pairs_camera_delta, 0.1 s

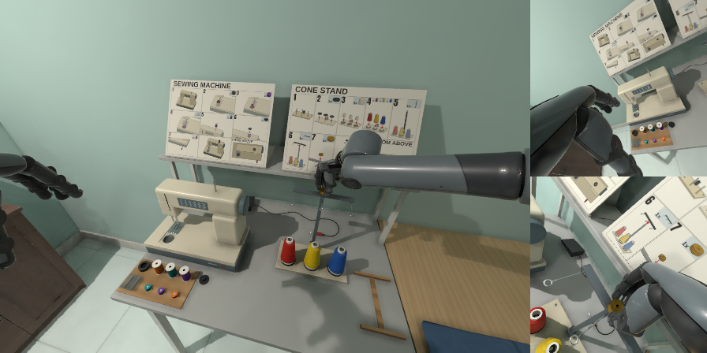R 193 42 668, 1 83 55, -19 -54 82, 19, tips 17 30 123, 25 66 124, 6 65 124, -14 42 57. L -315 60 286, 4 79 61, 13 60 -79, 96, tips 17 13 122, 29 -106 123, 6 -107 125, -18 -107 121. Base. Head -3 34. Camera 728, 0 -83 -56

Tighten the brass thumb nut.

R: position x=-2 y=-1 z=+1 rotation rx=+0.5 ry=+19.5 rz=+13.1 grip=-15 thumb thumb_x=+2 thumb_y=+16 thumb_z=-5 index index_x=-1 index_y=-10 index_z=-3 middle middle_x=+0 middle_y=-7 middle_z=-3 ring ring_x=+0 ring_y=-1 ring_z=+0 | L: position x=-1 y=+0 z=+1 | base forward=+0 left=+0 turn_left=+0.0
